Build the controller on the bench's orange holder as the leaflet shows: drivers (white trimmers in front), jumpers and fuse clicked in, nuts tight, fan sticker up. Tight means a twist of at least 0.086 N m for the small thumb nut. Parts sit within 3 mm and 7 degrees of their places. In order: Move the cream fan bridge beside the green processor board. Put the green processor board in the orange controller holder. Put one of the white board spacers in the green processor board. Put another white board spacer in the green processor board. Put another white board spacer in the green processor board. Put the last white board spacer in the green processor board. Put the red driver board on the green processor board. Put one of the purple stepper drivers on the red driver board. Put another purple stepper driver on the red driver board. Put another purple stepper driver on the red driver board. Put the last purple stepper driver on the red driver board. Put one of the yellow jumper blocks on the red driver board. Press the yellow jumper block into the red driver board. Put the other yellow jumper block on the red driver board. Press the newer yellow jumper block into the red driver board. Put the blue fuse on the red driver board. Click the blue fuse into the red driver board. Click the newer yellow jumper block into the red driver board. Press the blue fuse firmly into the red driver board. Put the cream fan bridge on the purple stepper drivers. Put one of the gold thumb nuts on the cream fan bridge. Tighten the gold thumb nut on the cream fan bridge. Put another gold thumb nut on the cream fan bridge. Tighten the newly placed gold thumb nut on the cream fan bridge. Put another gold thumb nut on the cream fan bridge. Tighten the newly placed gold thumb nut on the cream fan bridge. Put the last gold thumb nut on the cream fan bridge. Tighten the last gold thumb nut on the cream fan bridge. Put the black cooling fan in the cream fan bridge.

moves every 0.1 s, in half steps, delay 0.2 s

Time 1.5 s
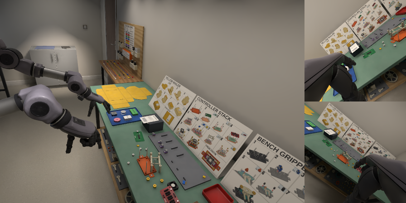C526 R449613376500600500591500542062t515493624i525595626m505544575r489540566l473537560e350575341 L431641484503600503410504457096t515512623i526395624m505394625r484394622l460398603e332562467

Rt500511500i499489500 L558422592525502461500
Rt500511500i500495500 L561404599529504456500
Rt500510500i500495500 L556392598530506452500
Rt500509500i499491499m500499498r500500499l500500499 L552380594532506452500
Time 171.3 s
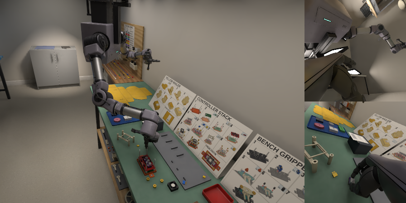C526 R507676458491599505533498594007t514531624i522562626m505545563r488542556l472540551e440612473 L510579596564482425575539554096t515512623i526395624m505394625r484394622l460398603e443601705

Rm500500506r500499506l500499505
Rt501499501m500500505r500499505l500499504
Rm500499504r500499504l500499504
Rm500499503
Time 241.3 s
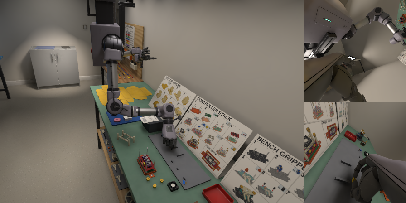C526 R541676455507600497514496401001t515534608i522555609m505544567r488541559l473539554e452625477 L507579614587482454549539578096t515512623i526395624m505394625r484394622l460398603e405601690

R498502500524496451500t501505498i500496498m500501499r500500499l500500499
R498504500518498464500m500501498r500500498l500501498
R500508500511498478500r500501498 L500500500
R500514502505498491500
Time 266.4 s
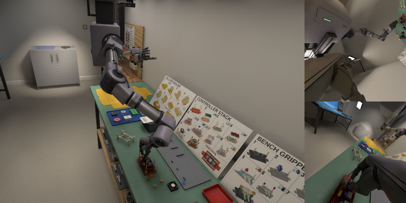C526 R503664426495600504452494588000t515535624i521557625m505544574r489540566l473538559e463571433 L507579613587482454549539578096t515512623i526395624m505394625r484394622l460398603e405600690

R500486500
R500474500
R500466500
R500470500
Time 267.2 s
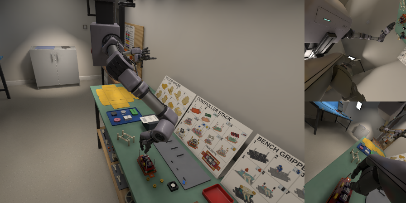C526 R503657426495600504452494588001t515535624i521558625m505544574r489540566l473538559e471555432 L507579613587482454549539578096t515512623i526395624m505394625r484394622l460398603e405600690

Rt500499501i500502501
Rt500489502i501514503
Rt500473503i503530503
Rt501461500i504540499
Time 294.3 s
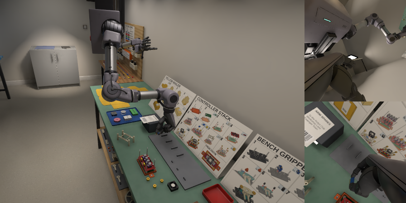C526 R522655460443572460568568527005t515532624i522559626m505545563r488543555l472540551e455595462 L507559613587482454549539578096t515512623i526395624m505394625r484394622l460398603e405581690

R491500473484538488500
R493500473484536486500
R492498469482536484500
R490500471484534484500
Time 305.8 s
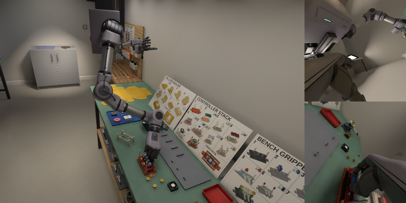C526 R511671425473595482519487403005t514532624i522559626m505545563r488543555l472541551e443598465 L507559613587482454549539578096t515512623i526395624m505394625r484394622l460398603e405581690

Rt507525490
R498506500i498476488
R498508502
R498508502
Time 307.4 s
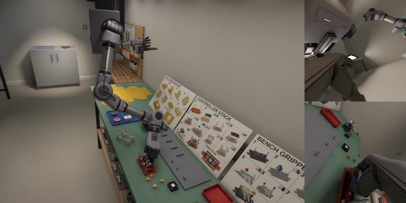C526 R511672425473595482519487403005t514533624i522559625m505545563r488543555l472541551e443598465 L507559613587482454549539578096t515512623i526395624m505394625r484394622l460398603e405581690

R496508500
R494510501
R494512503
hold
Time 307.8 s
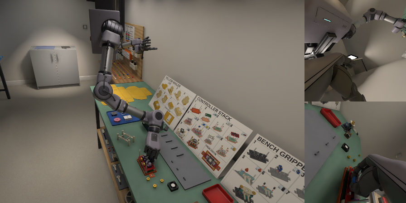C526 R511672425473595482519487403005t514533624i522559625m505545563r488543555l472541551e443598465 L507559613587482454549539578096t515512623i526395624m505394625r484394622l460398603e405581690

R496512502
hold
hold
Rt503517493i499482491
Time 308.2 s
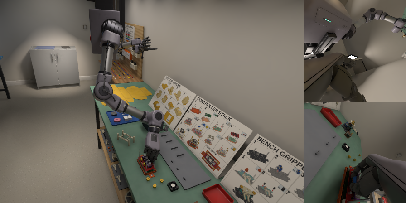C526 R511672426473595482519487403000t515538622i521555624m505545563r488543555l472541551e443598466 L507559613587482454549539578096t515512623i526395624m505394625r484394622l460398603e405581690

hold
R496508500
R500502500
R504498500t503516494i499484492r500499501
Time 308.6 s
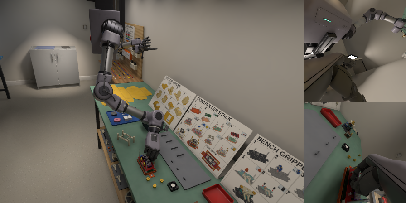C526 R511672425473595482519487403000t515539622i521553623m505545563r488543555l472541551e443598465 L507559613587482454549539578096t515512623i526395624m505394625r484394622l460398603e405581690

Rt502506498i500493497m500499504r500498504l500498503
Rt501494501i501507501m500499506r500498507l500499505
R502498502t500487502i501513502m500498508r500500507l501498507
Rt500486502i501515502m500500506r500499506
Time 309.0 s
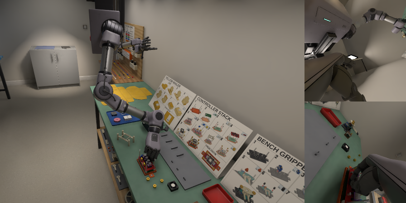C526 R511672425473595482519487403000t515539622i521553623m505545565r488542558l472539552e443598465 L507559613587482454549539578096t515512623i526395624m505394625r484394622l460398603e405581690

Rt500486502i501509501m500500506r500499504l500499504
Rt500494501
Rt500499500
Rt500502500
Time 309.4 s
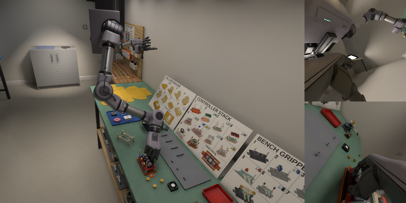C526 R512672426473595482519487403015t515525624i522567625m505544573r489541565l473538559e443598465 L507559613587482454549539578096t515512623i526395624m505394625r484394622l460398603e405581690

Ri500502501
Rt501507499i500497499m500500499
Rt501511498i499491498m500500497r500500497l500500498
Rt500499500i500499500m500499500r500500501l500499500
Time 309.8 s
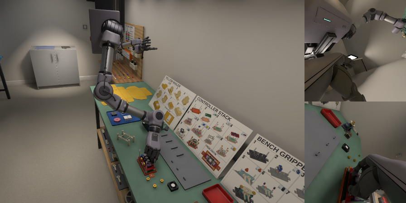C526 R512672426473595482519487403015t515526624i522568626m505544574r489540566l473538559e443598465 L507559613587482454549539578096t515512623i526395624m505394625r484394622l460398603e405581690

Rm500500501r500500501
Rt499493501l500500501
hold
Rt500499500
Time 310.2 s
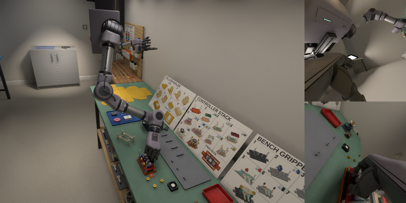C526 R512672426473595482519487403012t515528624i522565625m505543574r489540566l473537559e443598465 L507559613587482454549539578096t515512623i526395624m505394625r484394622l460398603e405581690

hold
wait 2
R500490498
R498476498
R498454500500500498500
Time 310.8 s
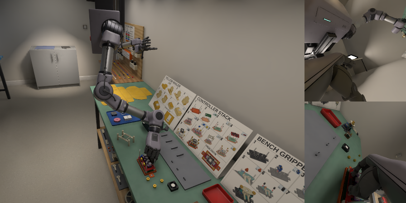C526 R512672426473595482519487403014t515526624i522566625m505544574r489540566l473538559e443598465 L507559613587482454549539578096t515512623i526395624m505394625r484394622l460398603e405581690

R494438503500504496500t500501500i500499500
R486434504501512488500t500503500i500498500
R477440509499520478500t500509498i499491498m500500498r500500498l500500498
R464460517494530468500t500501500i500499500m500499500r500499500l500499500
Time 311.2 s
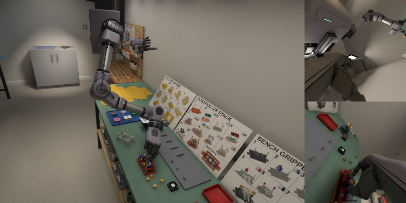C526 R511663426475595482518486403014t515526624i522566625m505544574r489540566l473538559e441593459 L507559614587482454549539578096t515512623i526395624m505394625r484394622l460398603e405581690

R457480523491538459500i500502501l500500501
R453498526487540457500m500500501r500500501l500500501
R455506524483540460500
R464520519484532468500
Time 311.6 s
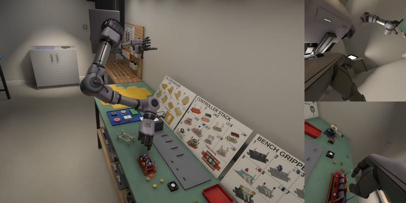C526 R505654429493598481494481402008t515530624i522563625m505543574r489540566l473537559e433583450 L507559613587482454549539578096t515512623i526395624m505394625r484394622l460398603e405581690

R475534513487522477500
R487546508492514487500
R495552505
R498542502
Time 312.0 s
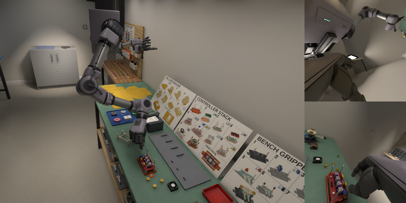C526 R498657432512595470466475409011t515528624i522565626m505544574r489540566l473538559e425591460 L507559613587482454549539578096t515512623i526395624m505394625r484394622l460398603e405581690

R498526502
R500510500
hold
hold
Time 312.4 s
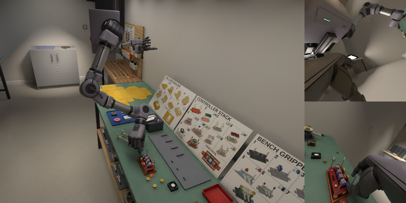C526 R497666433513594468463475410011t515528624i522565626m505544574r489540566l473538559e425596468 L507559613587482454549539578096t515512623i526395624m505394625r484394622l460398603e405581690

R500500500
R500502500502500498500
R500504500507502489500
R500508500512502480500
R500510498513502478500
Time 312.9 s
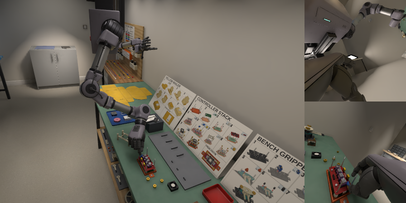C526 R497666433514594469463476410011t515528624i522565626m505544574r489540566l473538559e425596468 L507559613587482454549539578096t515512623i526395624m505394625r484394622l460398603e405581690

R502510500513502478500
R502514500510502485500
R500516500
R498514500
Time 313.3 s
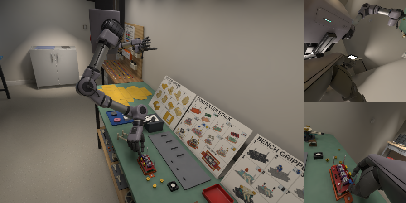C526 R498668433527593477459490409011t515528624i522565626m505544574r489540566l473538559e422592464 L507559613587482454549539578096t515512623i526395624m505394625r484394622l460398603e405581690

R500512500
R500510500
R500508500
hold
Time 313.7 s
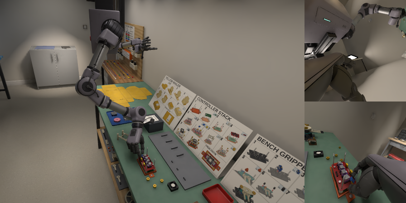C526 R498672433530593479458493409011t515528624i522565626m505544574r489540566l473538559e422593465 L507559613587482454549539578096t515512623i526395624m505394625r484394622l460398603e405581690

hold
Rt500501500i500497499
Rt500505500i500495499
Ri500495500
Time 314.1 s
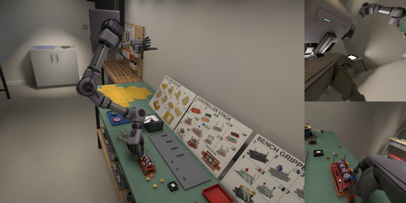C526 R498673433530593479458493409011t515528624i522565626m505544574r489540566l473538559e422594465 L507559613587482454549539578096t515512623i526395624m505394625r484394622l460398603e405581690

R500500498t500501500i500499500
Rt501504499i500495498m500500499r500500499l500500499
Rt501509497i499490496m500500497r500500497l500500497
Rt501511497i499489496
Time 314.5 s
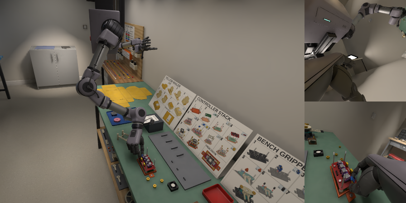C526 R498673433530593479458493409007t515531624i522562626m505544574r489540566l473538559e422593465 L507559613587482454549539578096t515512623i526395624m505394625r484394622l460398603e405581690

Rt501510497i499492497m500500497r500500497l500500497
Rt500502500i500498500m500500497r500500497l500500498
Rt500498501i500501501m500500497r500500497l500500498
Rm500500497r500501497l500501498
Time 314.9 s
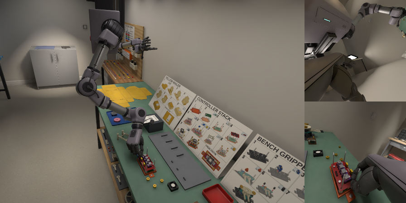C526 R498673433530593479458492409000t516540622i521553622m505544571r489540563l473538556e422593465 L507559613587482454549539578096t515512623i526395624m505394625r484394622l460398603e405581690

Rt499493502i500507502m500500505r500500505l500500504
Rt499494502i500507503
Ri500507503
Ri500501501l500500502
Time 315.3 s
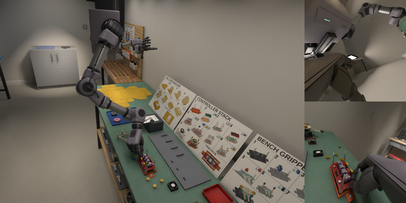C526 R498673433530593479458493409000t516538623i521555624m505543569r489541561l473538555e422593465 L507559613587482454549539578096t515512623i526395624m505394625r484394622l460398603e405581690

hold
R500494500i500498499
R500486500
R500470500
R500456500
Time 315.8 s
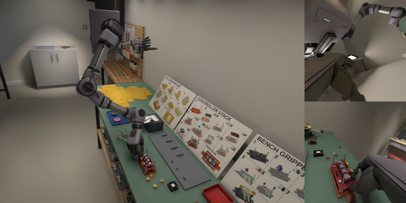C526 R498672433530593479458493409004t515533624i522560626m505544574r489540566l473538560e422593465 L507559614587482454549539578096t515512623i526395624m505394625r484394622l460398603e405581690

R500450498
R500450498
R500462500
R502476502
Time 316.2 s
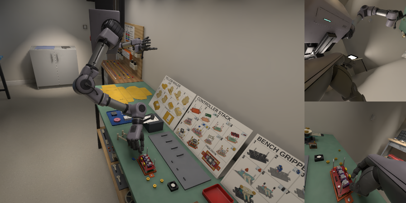C526 R498664433530593479458493409004t515533624i522560626m505544574r489540566l473538560e421587459 L507559613587482454549539578096t515512623i526395624m505394625r484394622l460398603e405581690

R500488502
hold
hold
hold
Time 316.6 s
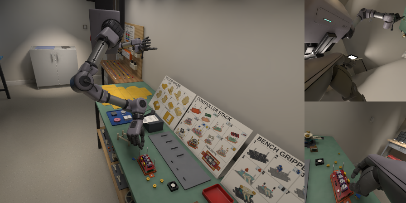C526 R498658433530593479458493409004t515533624i522560626m505544574r489540566l473538560e421582453 L507559614587482454549539578096t515512623i526395624m505394625r484394622l460398603e405581690

hold
Rt500497501i500505501
Rt500485502i502518503
Rt500471502i503531502
Rt500465499i503534499
Rt500469497i502524497
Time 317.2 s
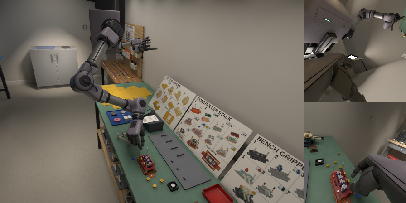C526 R498657433530593479458493409011t515529625i522566627m505544574r489540566l473538560e421582453 L507559613587482454549539578096t515512623i526395624m505394625r484394622l460398603e405581690

Rt501481496i502516496
Ri501508498
Rt500497499
hold
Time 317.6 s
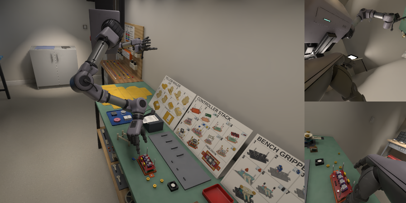C526 R498657433530593479458493409066t515491624i525601626m505544574r489540566l473538560e421582453 L507559613587482454549539578096t515512623i526395624m505394625r484394622l460398603e405581690

hold
R500502498500498500500t500506502i500499501
R498504498500494500500t500510501i500495501
R494504499502488502500t500512501i499492501
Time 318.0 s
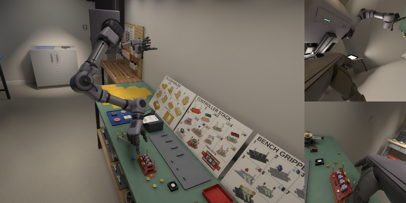C526 R498658433530593479459493409071t515488623i526605624m505544574r489540566l473538560e421582453 L507559613587482454549539578096t515512623i526395624m505394625r484394622l460398603e405581690

R488506499504482501500t500512498i499491500
R486510498504474501500t500510494i499494499
R484514498504468501500t500510489
R482514498504462503500t500510487i500496497
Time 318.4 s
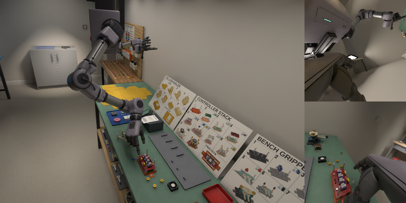C526 R496659433531594484469494405051t515503624i525593627m505544574r489540566l473538560e420579451 L507559613587482454549539578096t515512623i526395624m505394625r484394622l460398603e405581690

R479516496504458503500t500510489i499493493
R479520496504458503500t500510494i499490489
R480524498505458505500t500511497i499490486
R480530498505456505500t500507499i499491490
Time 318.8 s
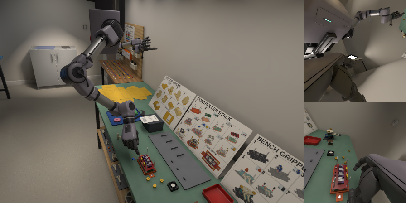C526 R492662433531595495497496400033t515516610i524585621m505544574r489540566l473538560e416570447 L507559613587482454549539578096t515512623i526395624m505394625r484394622l460398603e405581690

R479536496505456505500t500504500i499491495
R479542496505462505500i499490499
R484544498502466504500i499495500
R488540499502472504500i500496500
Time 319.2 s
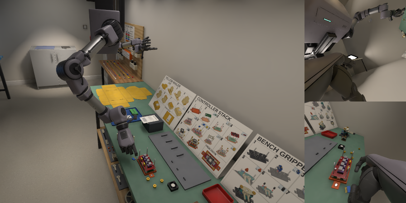C526 R488670433526596508529500404019t515524608i523573610m505544574r489540566l473538560e413565445 L507559613587482454549539578096t515512623i526395624m505394625r484394622l460398603e405581690

R490532499502478504500i500498500
R494522499502486502500t500501500
R496512500500492502500t500500499i500497499l500500499
R496506500t500499500i500499500l500500499
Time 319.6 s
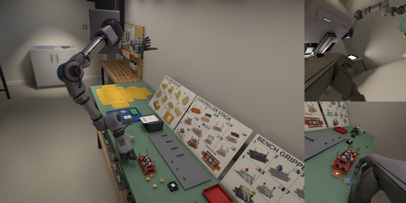C526 R485678433522597514547502412015t515525608i523567610m505544574r489540566l473538560e412569448 L507559613587482454549539578096t515512623i526395624m505394625r484394622l460398603e405581690

Rt500500499i500499500l500500499
Rt500501500i500501500l500500501
Ri500501500l500500501
hold
hold
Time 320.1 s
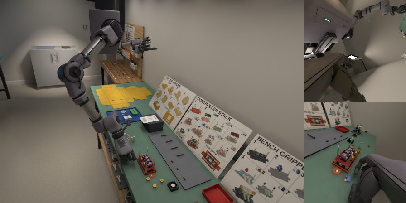C526 R485679433521597514549503413014t516526608i523566609m505544574r489540566l473537560e411570449 L507559613587482454549539578096t515512623i526395624m505394625r484394622l460398603e405581690

R510508503
R521518504500502500500
R519520506
R511516507500502500500
R504510503500500500500
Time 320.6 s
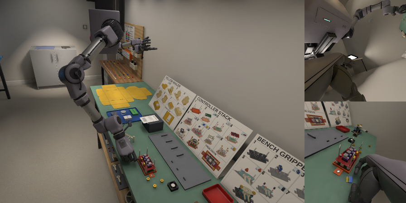C526 R487681433521597514548503413014t516526608i523566609m505544574r489540566l473538560e412573451 L507559613587482454549539578096t515512623i526395624m505394625r484394622l460398603e405581690

R500506502500496500500
R496502502500492498500
R495500505500488498500
R493500507500484500500
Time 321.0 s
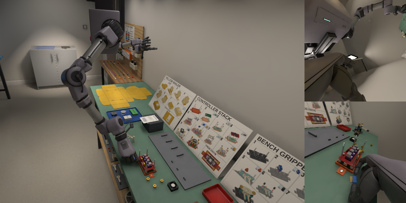C526 R488683434521597515549503413014t516526608i523566609m505544574r489540566l473538560e412576453 L507559614587482454549539578096t515512623i526395624m505394625r484394622l460398603e405581690

R493500507500482502500
R495500505500488500500
R498500502502496500500
hold
